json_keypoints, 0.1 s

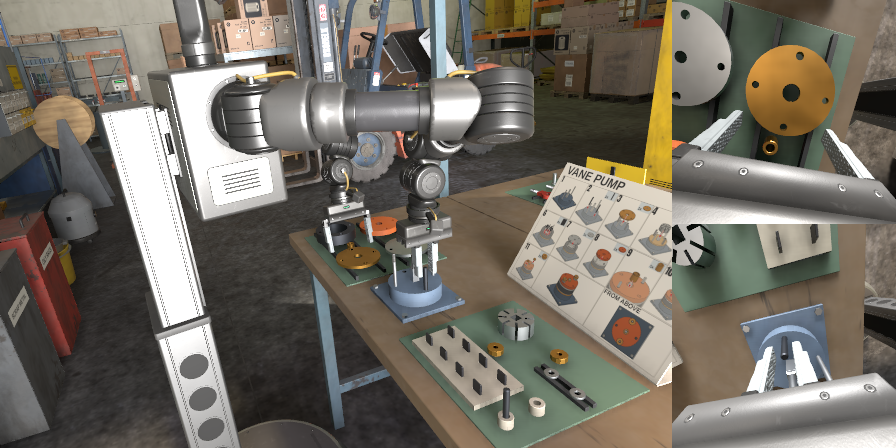R 392 -266 92, 0 0 -100, -99 11 0, 24. L 380 71 41, -3 -25 -97, -99 10 0, 110. Base. Camera -148 -1005 575, 39 85 -37, 89 -45 -11
{"right": {"points": [391.8, -266.4, 212.5, 413.8, -268.7, 92.4, 369.7, -263.6, 92.5]}, "left": {"points": [383.4, 100.5, 157.1, 315.7, 77.3, 40.9, 445.1, 63.9, 40.9]}, "base": [0.0, 0.0, 0.000]}

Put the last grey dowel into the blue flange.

{"right": {"points": [389.0, -273.5, 232.9, 410.9, -275.7, 112.9, 366.8, -270.6, 113.0]}, "left": {"points": [383.2, 100.5, 157.1, 315.6, 77.3, 40.9, 444.9, 63.9, 41.0]}, "base": [0.1, 0.0, 0.000]}
